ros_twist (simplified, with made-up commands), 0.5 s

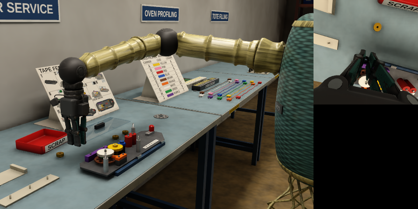R 844 -40 91, -2 0 -100, -46 -89 1, 13. Base. Camera 550 985 488, 3 -97 -25, -100 -3 2

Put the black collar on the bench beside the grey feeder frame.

twist: {linear: {x: 0.043, y: -0.007, z: -0.122}, angular: {x: -0.01, y: 0.00, z: 0.00}}
gripper: {position: 0.003}
cmd_vel: {linear: {x: 0.000, y: 0.000}, angular: {z: 0.000}}
